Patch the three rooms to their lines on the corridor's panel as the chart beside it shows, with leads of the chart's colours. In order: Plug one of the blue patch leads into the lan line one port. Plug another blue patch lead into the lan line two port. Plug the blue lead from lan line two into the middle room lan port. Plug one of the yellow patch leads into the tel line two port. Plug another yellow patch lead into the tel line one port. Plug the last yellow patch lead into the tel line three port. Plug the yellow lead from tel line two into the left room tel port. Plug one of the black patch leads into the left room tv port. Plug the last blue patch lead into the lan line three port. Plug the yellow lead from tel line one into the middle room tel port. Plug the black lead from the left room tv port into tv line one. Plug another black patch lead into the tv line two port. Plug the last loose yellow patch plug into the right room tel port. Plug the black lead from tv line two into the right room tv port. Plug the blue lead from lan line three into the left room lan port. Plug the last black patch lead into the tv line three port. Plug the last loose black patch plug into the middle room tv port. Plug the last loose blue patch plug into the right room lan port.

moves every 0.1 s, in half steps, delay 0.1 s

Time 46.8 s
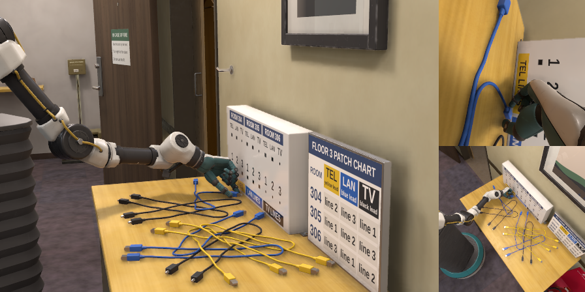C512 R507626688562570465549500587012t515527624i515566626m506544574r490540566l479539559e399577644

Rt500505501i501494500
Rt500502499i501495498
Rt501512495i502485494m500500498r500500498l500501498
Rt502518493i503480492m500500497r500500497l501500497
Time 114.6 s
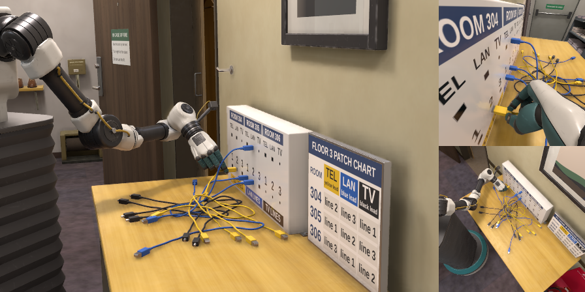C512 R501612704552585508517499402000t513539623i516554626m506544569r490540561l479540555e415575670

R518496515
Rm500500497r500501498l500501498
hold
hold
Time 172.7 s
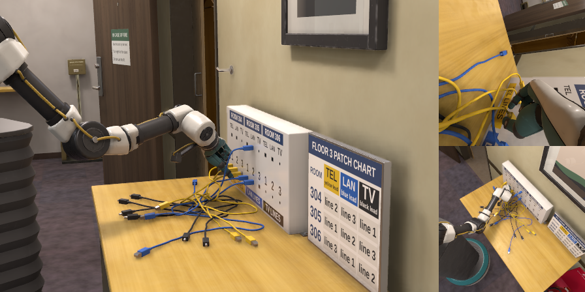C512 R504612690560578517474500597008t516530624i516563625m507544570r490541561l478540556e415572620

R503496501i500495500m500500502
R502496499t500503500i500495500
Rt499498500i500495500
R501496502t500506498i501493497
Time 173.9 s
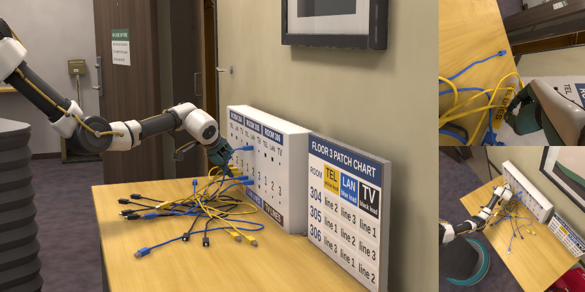C512 R505612691558580517473500596000t518539623i517554624m506544568r491540561l479540555e418569622

R527494502t502531484i506469482m500500497r500501497l500501498
R522494501
Rm500500497r499501498l500501498
hold
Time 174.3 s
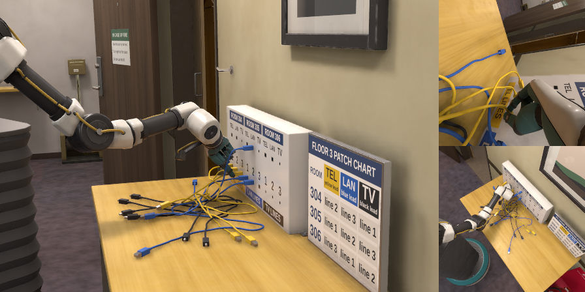C512 R506611691558580517473500596000t518539623i517554624m506544565r491541558l479540553e419568623

hold
R510496501499502498500t501528487i505473485m500501500r500501500
R502496499500500500500t499512495i501488494m500499503r500500502l500500502
R498496501t498494500i499507500m500499507r500500505l500499504
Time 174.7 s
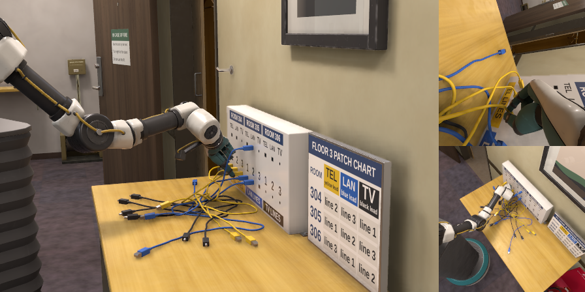C512 R506611691558580516473500596000t517538623i517554624m506544564r490541557l479541552e419568623

R498492501t498487501i499514501m500499509r500499505l501498507
R490486499t498485502i499516502r500498504l501499505
R481482495t498487501i498514501m500501504r500498503l500499504
R461480491t499496500i499504500r500500502l500500502
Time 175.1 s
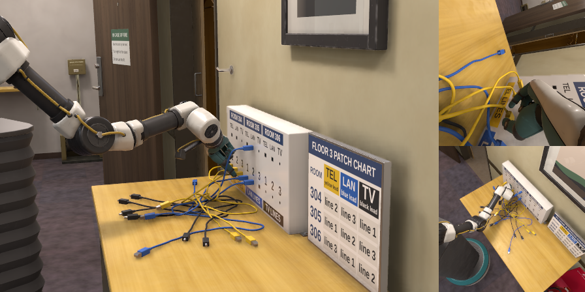C512 R506610691558580517473500596015t515526624i516568625m506543573r490540563l479539558e418569622

R445476487t500501500i500499500r500500502
R430476482
R424476479i500498500r500501502
R434476477499500503500
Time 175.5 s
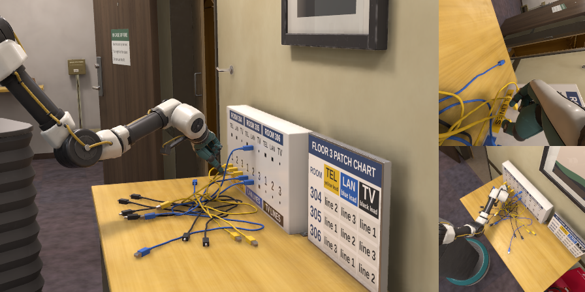C512 R494606688558580517473500596017t515525624i515569626m506544574r490539565l479539560e411576616

R455476473499500506500
R474472455496498509500
R485470434495498515500
R497468419494498518500
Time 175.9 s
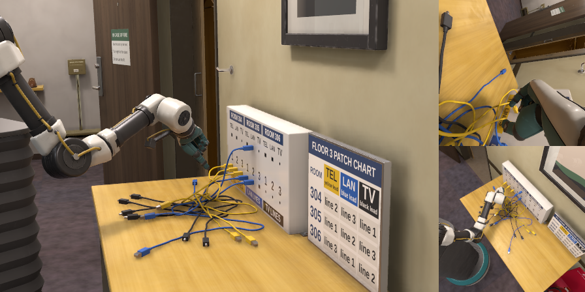C512 R486602680554583516472500596016t515525624i515569625m506544574r490540566l479539560e406580608

R507470416494498520500
R511476430494498520500
R511480449494498518500
R505488474497498511500
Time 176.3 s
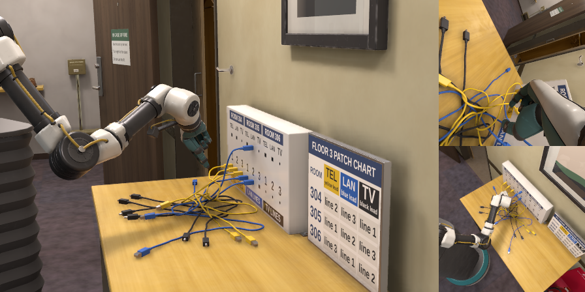C512 R487597663541590513471500596016t515525624i515569625m506544574r490540566l479539560e417574589

hold
hold
R498496501
hold
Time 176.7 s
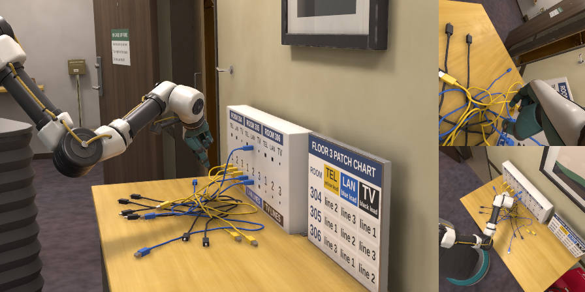C512 R487596662539591512470500596016t515525624i515569625m506544574r490540566l479539560e418573588

hold
hold
B503506500
B509515500
B515526500
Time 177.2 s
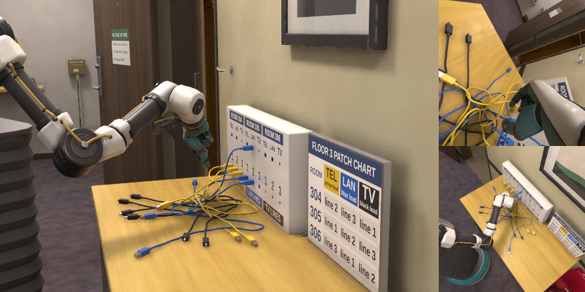C512 R487596663539591513470499596016t515525624i515569625m506544574r490540566l479539560e418572589

B521535500
B526543500
B529549500
B531554500
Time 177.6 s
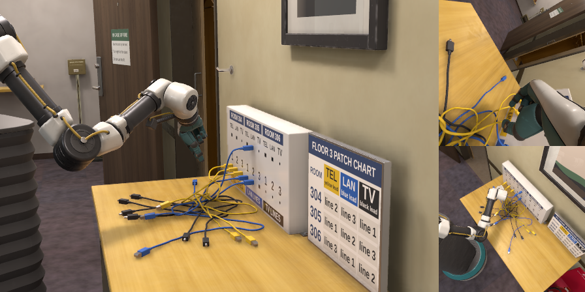C512 R482596683539591513470499595016t515525624i515569625m506544574r490540566l479539560e413573606

B532554500
B532553500
B530550500
B526545500
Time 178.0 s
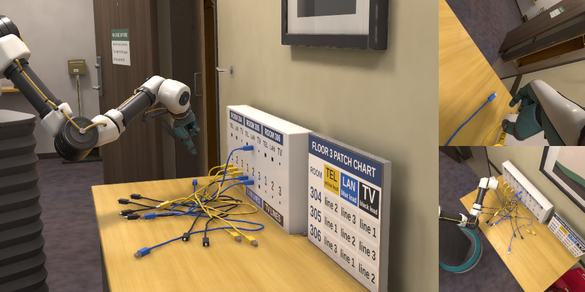C512 R475596710539591512470500596016t515525624i515569625m506544574r490540566l479539560e406572632

R499496494500500500500 B523539500
B518530500
B512521500
B505510500
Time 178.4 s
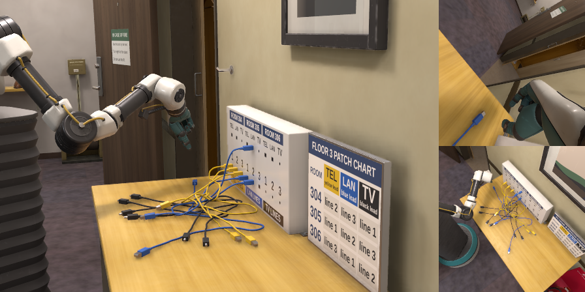C512 R470596728539591512470500596016t515525624i515569625m506544574r490540566l479539560e402572651

hold
hold
R499498498
hold
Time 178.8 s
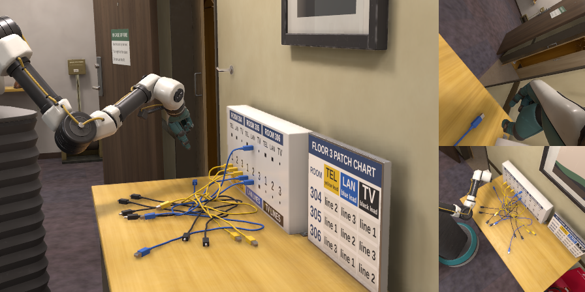C512 R470596727539591512470500596016t515525624i515569625m506544574r490540566l479539560e401572653

hold
hold
hold
hold
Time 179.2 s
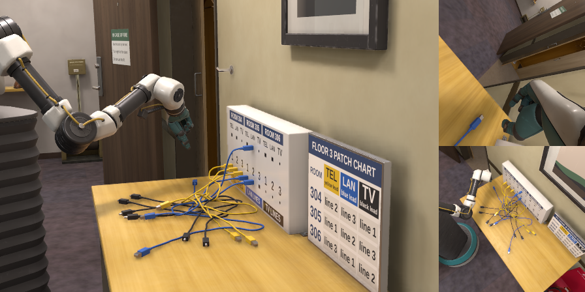C512 R470596729539591512470500596016t515525624i515569625m506544574r490540566l479539560e400573654

R498486485499500503500
R494476471499500506500
R493478448496498512500
R494488429493496519500
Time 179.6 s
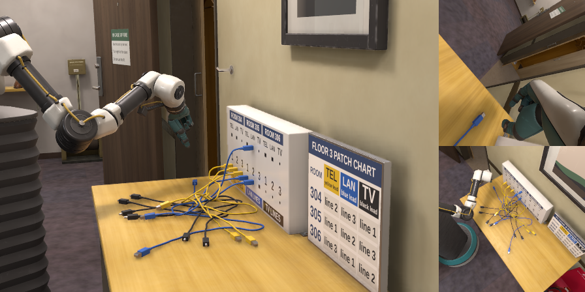C512 R469594725537592512470500595016t515525624i515569625m506544574r490540566l479539560e402571651

R493498408491496524500
R492504397492496526500
R491510390492496529500
R491514390492496529500
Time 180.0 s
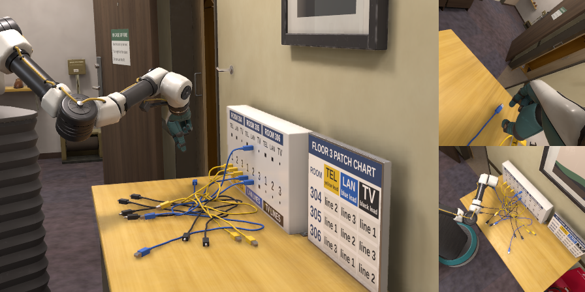C512 R468595705521598507468500595016t515525624i515569625m506544574r490540566l479539560e407558633

R492520392489496528500
R491524395491496527500
R491528395491496527500
R491530398490496525500
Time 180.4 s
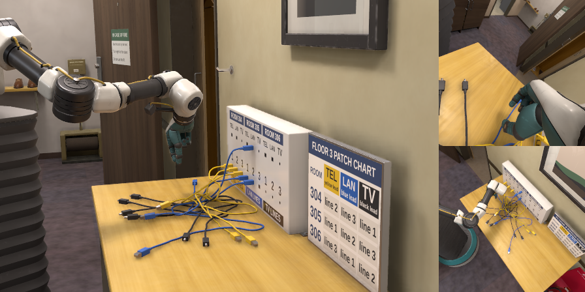C512 R466600683501600501465500594016t515525624i515569625m506544574r490540566l479539560e409545620

R490536400490496525500
R491540405489496523500
R493542420491496520500
R493542439492498514500
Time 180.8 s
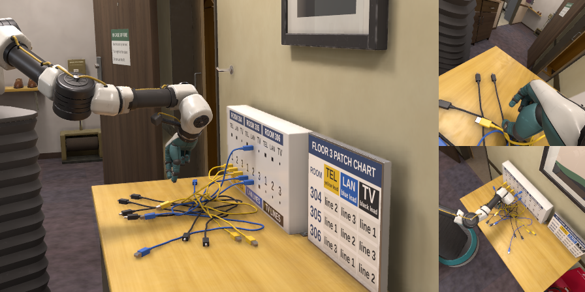C512 R464608662485599494463500593016t515525624i515569625m506544574r490540566l479539560e410543619

R493538462495498510500
R495532480
R496518493
R496504498499500498500
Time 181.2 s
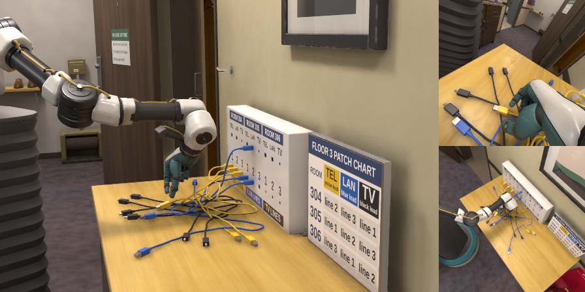C512 R463616655478597492462499592016t515525624i515569625m506544574r490540566l479539560e411548625

hold
hold
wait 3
R498496504
hold
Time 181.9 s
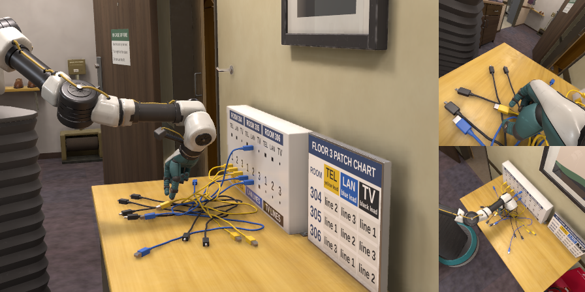C512 R463616654479597492462500592016t515525624i515569625m506544574r490540566l479539560e410549625

hold
hold
R495504510503498501500
R492512517503494501500
R491518520504494502500
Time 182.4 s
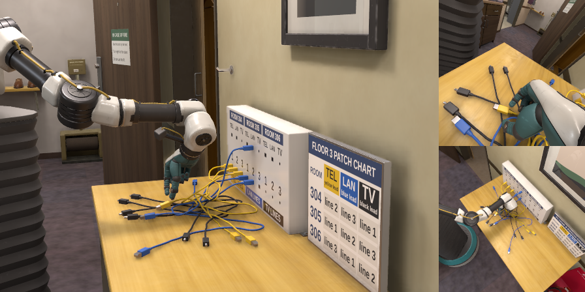C512 R463616655479597492461499592016t515525624i515569625m506544574r490540566l479539560e410549626

R493520516504494502500
R496520512
R496516505
R496510500
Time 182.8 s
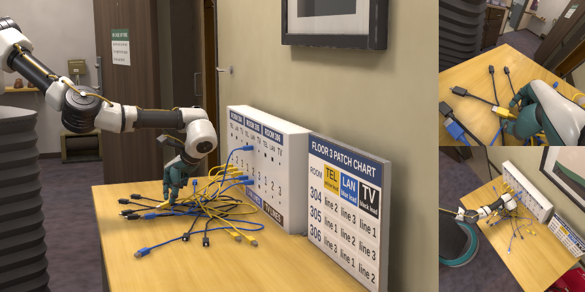C512 R463621658478597494458496591016t515525624i515569625m506544574r490540566l479539560e411553632

R496506500
hold
hold
hold
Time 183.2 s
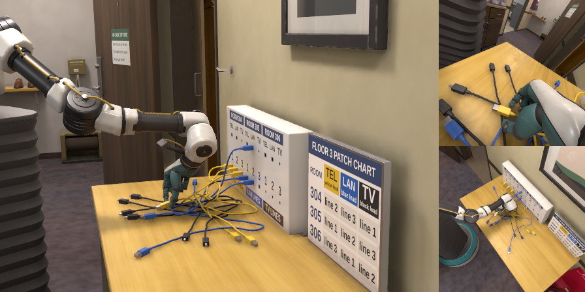C512 R462623658478597494458496591016t515525624i515569625m506544574r490540566l479539560e411554634

Rt500511500i501488500
hold
Rt500504500i500496500
Rt501509497i501491497m500500499r500500499l500500499
Rt502520493i503481492m500500497r500500497l500500497
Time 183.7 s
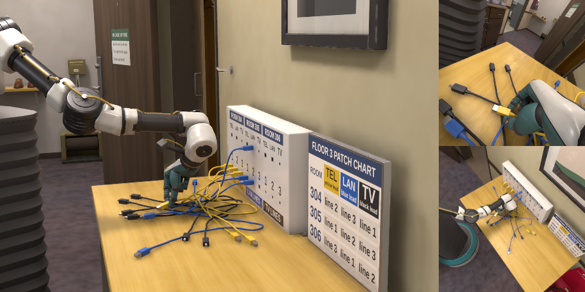C512 R462623658478597494458496591005t515532625i516560626m506544574r490540566l479539560e411554634

Rt503529488i505472487l501500497
R497492502m500500497r500500497
R498482501m500500497r500500497l501501497
R498470501m500500497r500500497
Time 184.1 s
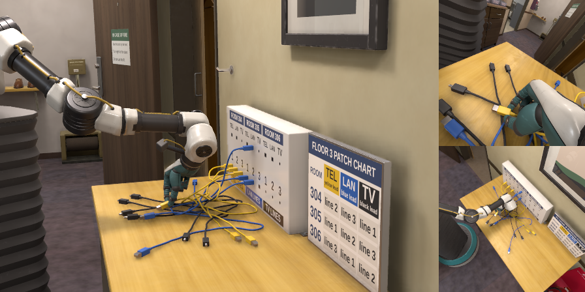C512 R462623658478597494458496591001t515535624i516558625m506544571r490540563l479539557e411554633

R498460504m500500497r500500497l500500498
R499456506m500500497r500500497l500500498
R502458511
R502468511m500500497r500501497l500501498
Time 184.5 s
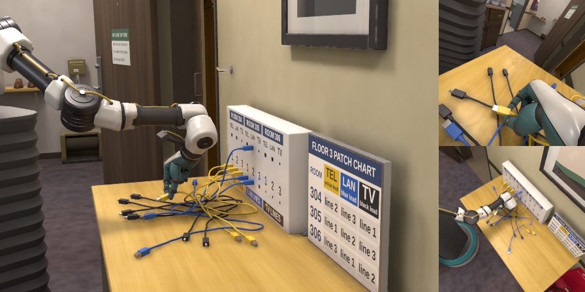C512 R463617659478597493458496590001t515535624i517559625m507544567r490540560l479540554e411551629

hold
hold
Rm500501498r499501499l500501499
hold
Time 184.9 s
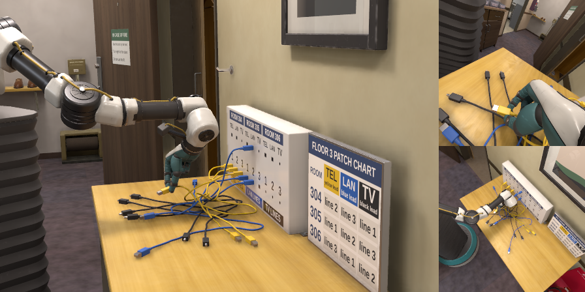C512 R463613660478597494458496591002t515535624i517559625m507545563r490541557l478541552e411550628

R497494502t504531486i505469484r499502499
R498488508499504498500t505538479i507462477
R500480514497508499500t506539478i508461476
R499478522496516500500
R500480526491524501500t506538479
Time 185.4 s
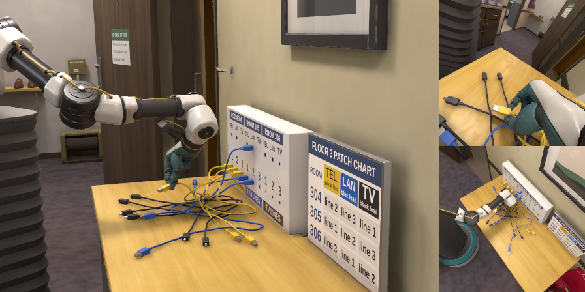C512 R464611662478597493461498592001t515536623i516559625m507545563r490543556l478542551e411549627

R500480531489530502500t505537480i508462477
R502480534489534502500t505536481i508463478
R503480536489536502500t505535482i507464480
R503480536490536504500t505534483i507465481
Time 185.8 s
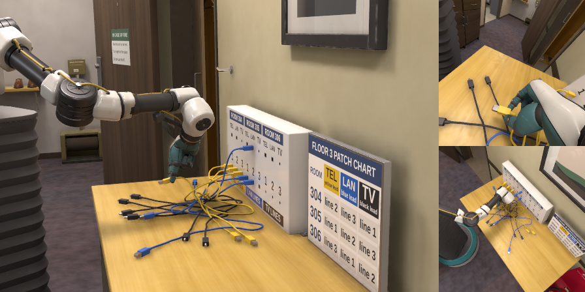C512 R464608668475596491482504598001t515536623i516559625m507545563r490543556l478542551e410547624

R503480536490536504500
R504480537491536505500t504532485i506467482
R503480538493536507500t504531486i506468483
R503482538493536507500t504529487i506469484
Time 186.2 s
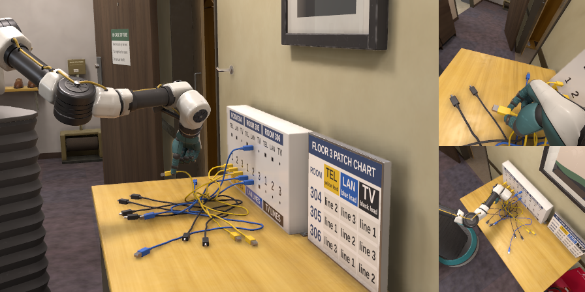C512 R465604676468594492510512599001t514536624i516559625m507545563r490543556l478542551e409546622

R504482537494538506500
R504482537497538507500t504528487i506470485
R503482536497538507500
R503482536499538506500
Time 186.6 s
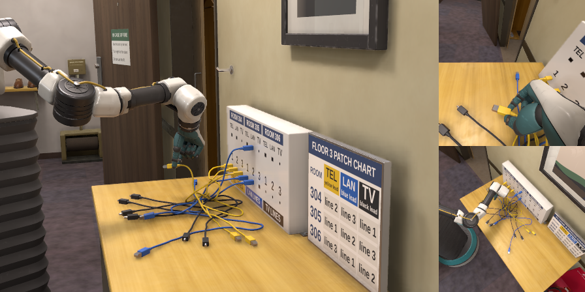C512 R466601683463593497532515593001t515536624i516559625m507545563r490543556l478542551e409547622

R503482536501538506500t504529487i506469484
R503482536501538506500
R500482535503538505500
R500484535505538504500
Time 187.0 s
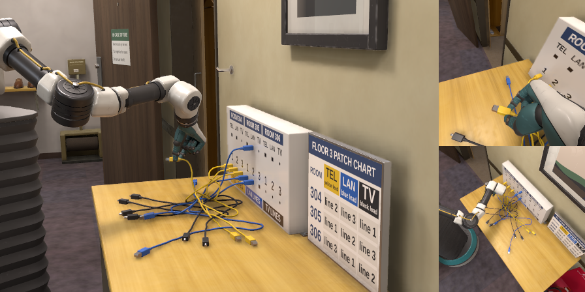C512 R467598691459591508555517582001t514536624i516559625m507545563r490543556l478542551e408547621

R501484532504536502500
R502484534506536501500
R500484535506538501500
R499484533507538500500
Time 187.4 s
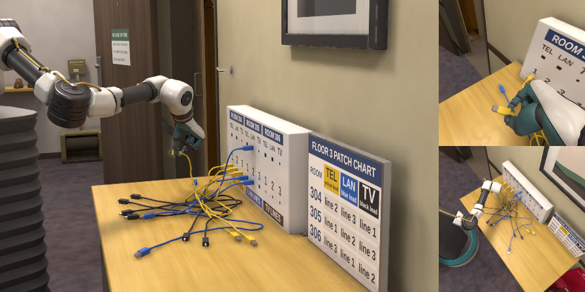C512 R468596698461590522574516565001t514536624i516559625m507545563r490543556l478542551e407548619

R499484533506538499500
R501484532506538499500
R498486532508538497500
R498486532507538496500
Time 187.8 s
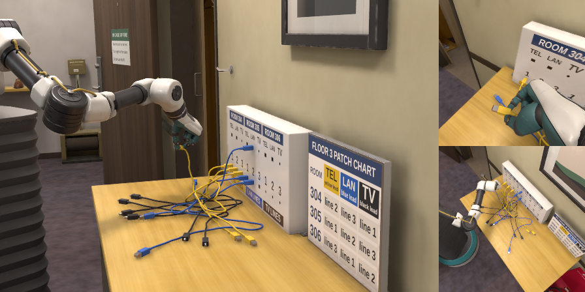C512 R469593704469589535589513544001t514536624i516559625m507545563r490543556l478542551e404551619

R499486533507536496500
R499484533506536494500
R498486532506538494500
R498488532505538492500
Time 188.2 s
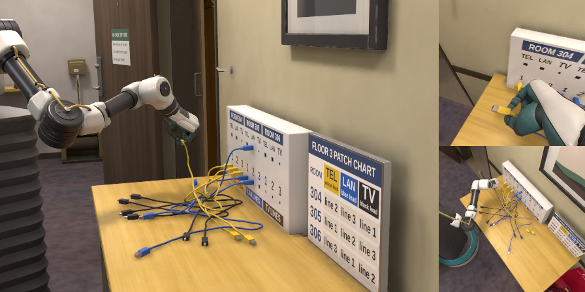C512 R469590711483587546598509520001t514536624i516559625m507545563r490543556l478542551e399561625

R498488532505534492500
R498488527505532492500
R498488523503528493500
R498490520502522496500
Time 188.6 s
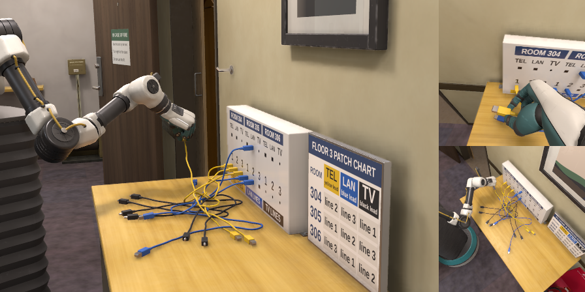C512 R470588717499586551600504496001t514536624i516559625m507545563r490543556l478542551e392574638

R500492519501514497500
R500492519
R498494513
hold
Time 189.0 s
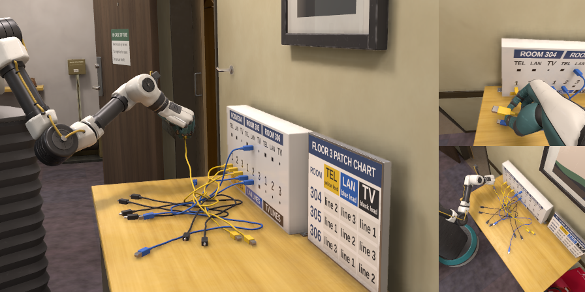C512 R470587721505586551599502487001t514536624i516559625m507545563r490543556l478542551e388579649

R498496501500500500500
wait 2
R497498502
R497498502500504500500
R497496499500510500500
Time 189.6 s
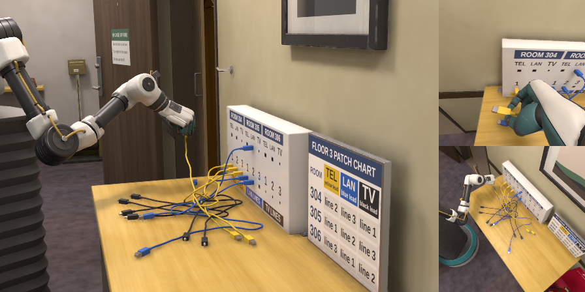C512 R470587721505586551599502487001t514536624i516559625m507545563r490543556l478542551e388580650

R499494498500516500500
R498494497500522500500
R498496497500528500500
R500494496500534500500
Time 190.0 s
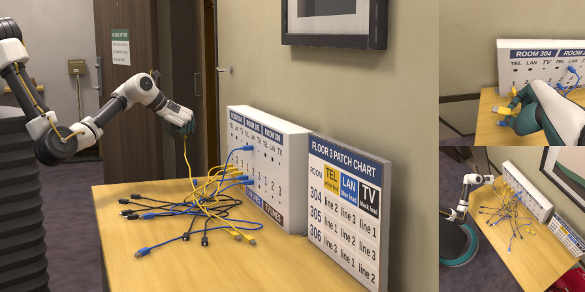C512 R471587720510586551597502477001t514536624i516559625m507545563r490543556l478542551e386581654

R501492494500536500500
R503494493500536500500t506529487
R505494492499538498500
R505494492497538499500
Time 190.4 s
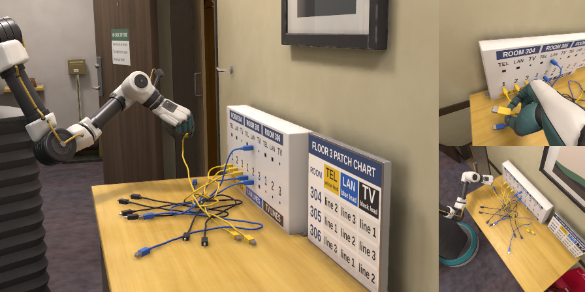C512 R472586719522585547589503454001t514536624i516559625m507545563r490543556l478542551e383584664

R506492494498536501500
R509494495500536500500
R510494494500538500500
R511494495500538500500
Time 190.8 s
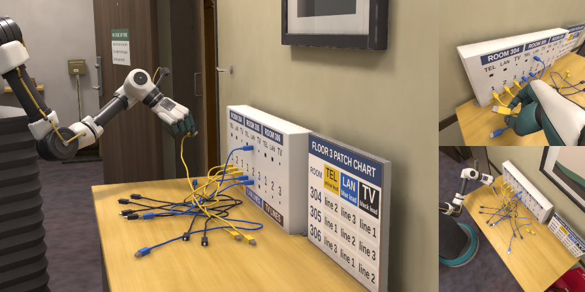C512 R474585717533586539574502433001t514536624i516559625m507545563r490543556l478542551e382583674

R514494496500536500500
R517496497500536500500
R518496496500538500500
R522496498500538500500
